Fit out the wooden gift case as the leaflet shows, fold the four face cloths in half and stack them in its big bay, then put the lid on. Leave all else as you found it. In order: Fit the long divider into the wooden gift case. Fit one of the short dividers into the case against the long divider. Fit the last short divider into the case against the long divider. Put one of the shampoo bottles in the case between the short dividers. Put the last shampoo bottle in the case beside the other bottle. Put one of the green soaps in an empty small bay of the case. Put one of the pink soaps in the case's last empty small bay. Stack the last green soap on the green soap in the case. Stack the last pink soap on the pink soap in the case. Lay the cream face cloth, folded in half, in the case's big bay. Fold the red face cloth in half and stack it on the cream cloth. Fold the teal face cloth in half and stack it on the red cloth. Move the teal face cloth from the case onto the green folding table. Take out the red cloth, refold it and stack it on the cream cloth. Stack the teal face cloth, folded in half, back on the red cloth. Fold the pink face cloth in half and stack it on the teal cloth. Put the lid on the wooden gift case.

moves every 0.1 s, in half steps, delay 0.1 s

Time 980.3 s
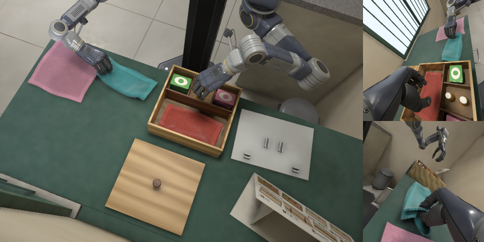C568 R436772412536591481581459458000t515540624i522555627m504555625r487548622l473549610e426746497 L534728370500600500594500534031t515476624i521430625m504430625r488430622l473427610e628714379

hold
Rt502524489m500494498r500499500
hold
hold
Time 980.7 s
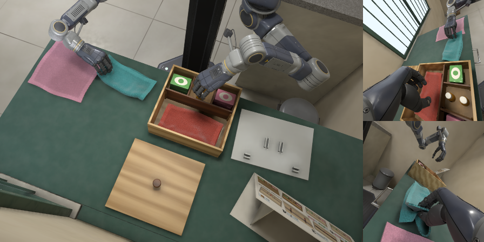C568 R436772412536591481581459458000t515541624i528552626m504554625r487547622l473549610e426746497 L534728370500600500594500534031t515476624i521430625m504430625r488430622l473427610e628714379

R500498500498498500500t503523490i491485494m500495498r500501500
R500496500t502514495i492490496m500498499r500504500l499503500
R502494500t501495500i495503499m500508500r499517502l499513500
Rt503487501i499511499m501511501r499517500l499514500
Rt503486501i499513499m501510500r501513500l500511500
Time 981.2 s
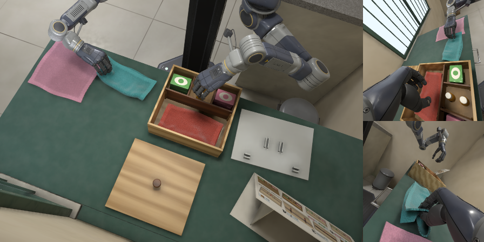C568 R436771412536591481581459459002t512539624i522556627m504558625r487557623l472556610e425746497 L534728370500600500594500534031t515476624i521430625m504430625r488430622l473427610e628714379

Rt502489500i499511498r501505499l500507500
Rt500496500i500503499m500501500l501505500
Rt500498500i500501500m500502500r500503499l501506500
R500496502t500496500i500503501m500505500r500505500l501507500
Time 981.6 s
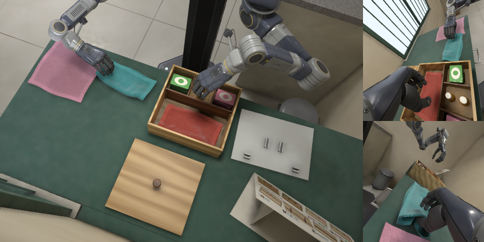C568 R436771412536591481581459459024t515527624i521567625m504565625r487565622l472566610e425746497 L534728370500600500594500534031t515476624i521430625m504430625r488430622l473427610e628714379

R498494502t500496500r500506500
R498494502502500502500t500493500i500507500m500507500r500507500l500507500e492488501
R498492504t500496500i500504500m500503500r500504500l500504500
R500490504502500504500t500493500i500507500m500506500r500506500l500507500
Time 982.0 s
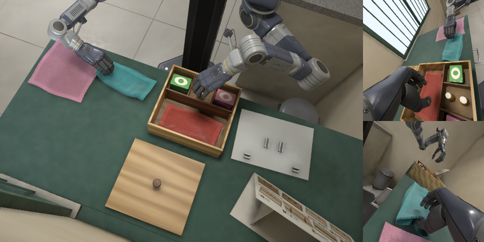C568 R435770412535592482582460458035t515522624i521572625m504572625r487573622l473575610e424744497 L534728370500600500594500534031t515476624i521430625m504430625r488430622l473427610e628714379

R498488504503500506500
R498482504505500509500
R498476502505500511500t500499500i500501500
R498472502507504513500
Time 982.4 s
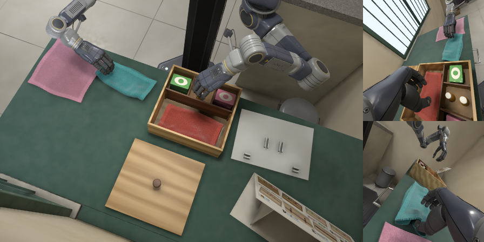C568 R434767412531594484584465457045t515516624i521577625m504577625r487577622l473580610e422741497 L534728370500600500594500534031t515476624i521430625m504430625r488430622l473427610e628714379

R500470504506506515500
R502480502505506511500
R502492502
hold
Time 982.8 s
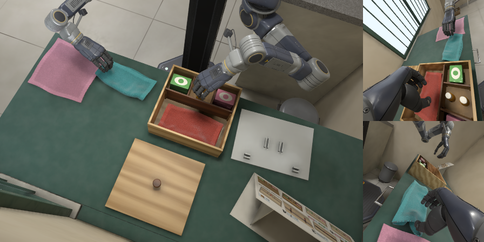C568 R434762413522597487585474453045t515516624i521577625m504577625r487577622l473580610e421738498 L534728370500600500594500534031t515476624i521430625m504430625r488430622l473427610e628714379

hold
R502498500500504500500 L489502507500498500500r500499500
R502494500502510502500e503494512 L474506513500494500500t500501500i500499500m500499500l500499500
R504492502504518504500 L462508520498492500500
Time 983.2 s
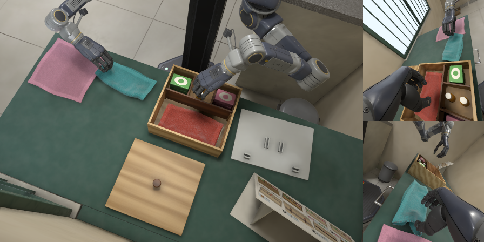C568 R434762413522597487583475451045t515516624i521577625m504577625r487577622l473580610e421737499 L532728370500600501594500535031t515476624i521430625m504430625r488429622l473427610e626713377

R504490502504522504500 L453508523498490500500t500502500i500498500m500498500r500498500l500498500
R506490503504524504500 L447506526500488500500
R506488503506526505500 L440506530500486500500t500502500i500498500m500498500r500498500l499498500
R506488503505528507500e507490525 L436508529500486500500t500502500
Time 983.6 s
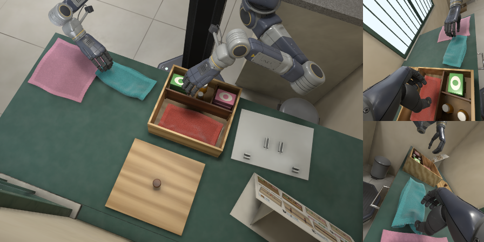C568 R434760413516598487575479437045t515516624i521577625m504577625r487577622l473580610e423737504 L522730375500600500590500543035t515478624i521428625m504428625r488427622l473425610e615707370

R504488500505530507500e507486525 L436508529500486500500t500503500i500498500m500498500r500498500l500498500e425464466
R506488501505530507500 L438508530498486502500i500498500e425464472
R508490503506530505500 L438508530498486502500i500498500m500498500r500498500l500498500
R508494503506530505500 L438514530500486502500
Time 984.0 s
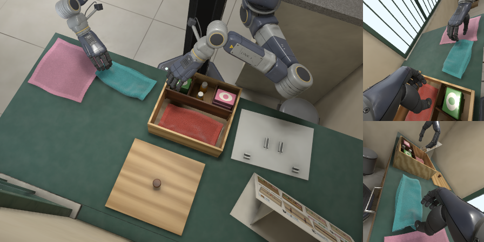C568 R435758413509599489560486421045t515516624i521577625m504577625r487577622l473580610e425735509 L507732381500600500585500552040t515481624i521426625m504426625r488425622l473423610e597700363

R508498499506528503500 L438518530500486500500t500501500i500499500r500498500
R508500499506528503500 L443524528500488500500i500499500m500499500r500499500
R508502501504530502500 L443528526500488502500t500502500i500499500m500499500r500499500l500499500e422496498
R510502501504530500500e511512505 L445532526500488502500m500499500e423496502
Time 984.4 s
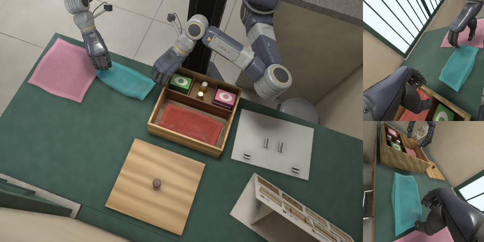C568 R436758413505600492541491409045t515516624i521577625m504577625r487577622l473580610e427734512 L494737387501600500580499560042t514482624i521425625m504424625r488424622l472422610e578698361

R510500499506530501500e513530493 L447532526498488502500i500499500m500499500r500499500l500499500
R508500499506530503500e511530489 L449534525498488500500
R510502499504530502500 L451538523500490500500i500499500m500499500r500499500l500499500
R510502499504528500500 L460544520500492502500
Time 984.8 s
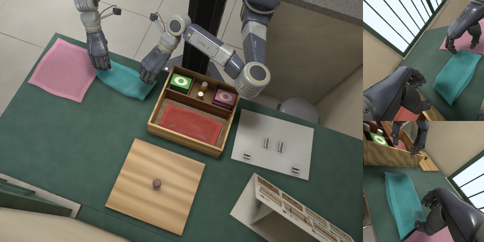C568 R437759413502600495519495402045t515516624i521577625m504577625r487577622l473580610e430739511 L482745393501600500574500567044t514483624i521424625m504423625r488423622l473421610e562699363

R508500499504526500500 L470546515500494502500
R508500501506524503500 L481544510
R508500501504522502500 L487542507500498502500
R506500501502518500500 L493538505
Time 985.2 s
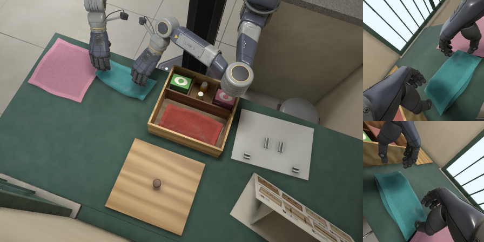C568 R438759412501600498499498400045t515516624i521577625m504577625r487577622l473580610e428738510 L475755395500600500571500570045t514483624i521423625m504423625r488423622l473420610e556705365

R506500501502512500500 L498530504e494510503
R504500500502506500500 L502514502
hold
L502500502500500500500
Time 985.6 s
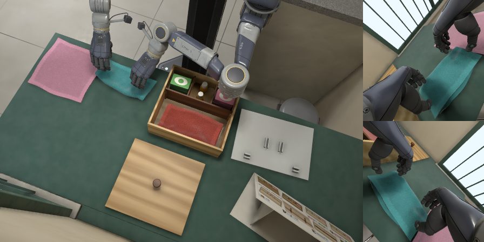C568 R439759412501600500491500400045t515516624i521577625m504577625r487577622l473580610e428738509 L474760396500600500571500570045t514483624i521423625m504423625r488423622l473420610e555706365

hold
hold
hold
R504498500
R506498501
